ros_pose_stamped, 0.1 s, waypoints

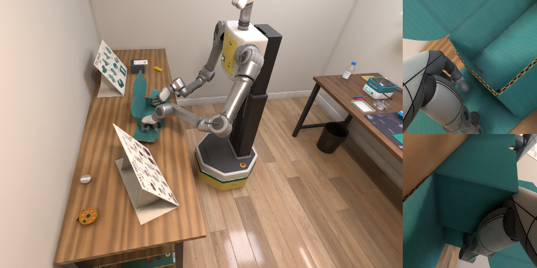R 615 -86 44, 82 -32 -47, 37 93 3, 0, tips 18 41 122, 20 54 122, 7 49 68, -11 46 60. L 655 172 12, 2 -2 -100, -87 49 -3, 22, tips 15 -24 122, 17 -77 124, 7 -47 80, -11 -44 71. Base. Camera 661 1278 1022, -22 -69 -69, -97 25 6
right_pose: {position: {x: 0.6153, y: -0.0864, z: 0.0439}, orientation: {x: 0.169, y: 0.840, z: -0.088, w: 0.509}}
right_gripper: {position: 0.0000}
right_thumb: {thumb_x: 0.0181, thumb_y: 0.0410, thumb_z: 0.1224}
right_index: {index_x: 0.0203, index_y: 0.0544, index_z: 0.1221}
right_middle: {middle_x: 0.0070, middle_y: 0.0492, middle_z: 0.0679}
right_ring: {ring_x: -0.0109, ring_y: 0.0464, ring_z: 0.0600}
left_pose: {position: {x: 0.6548, y: 0.1722, z: 0.0121}, orientation: {x: -0.505, y: 0.863, z: -0.013, w: 0.005}}
left_gripper: {position: 0.0225}
left_thumb: {thumb_x: 0.0152, thumb_y: -0.0235, thumb_z: 0.1223}
left_index: {index_x: 0.0170, index_y: -0.0774, index_z: 0.1235}
left_middle: {middle_x: 0.0066, middle_y: -0.0470, middle_z: 0.0799}
left_ring: {ring_x: -0.0106, ring_y: -0.0435, ring_z: 0.0709}
base: {forward: 0.0000, left: 0.0000, turn_left: 0.000}

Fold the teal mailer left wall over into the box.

right_pose: {position: {x: 0.6168, y: -0.0905, z: 0.0385}, orientation: {x: 0.172, y: 0.821, z: -0.092, w: 0.537}}
right_thumb: {thumb_x: 0.0211, thumb_y: 0.0678, thumb_z: 0.1080}
right_index: {index_x: 0.0250, index_y: 0.0324, index_z: 0.1057}
right_middle: {middle_x: 0.0069, middle_y: 0.0492, middle_z: 0.0689}
right_ring: {ring_x: -0.0109, ring_y: 0.0455, ring_z: 0.0607}
left_pose: {position: {x: 0.6550, y: 0.1729, z: -0.0001}, orientation: {x: -0.505, y: 0.863, z: -0.013, w: 0.006}}
left_gripper: {position: 0.0229}
left_thumb: {thumb_x: 0.0153, thumb_y: -0.0232, thumb_z: 0.1224}
left_index: {index_x: 0.0165, index_y: -0.0774, index_z: 0.1235}
left_middle: {middle_x: 0.0069, middle_y: -0.0475, middle_z: 0.0795}
left_ring: {ring_x: -0.0106, ring_y: -0.0437, ring_z: 0.0711}
base: {forward: 0.0002, left: -0.0002, turn_left: 0.000}
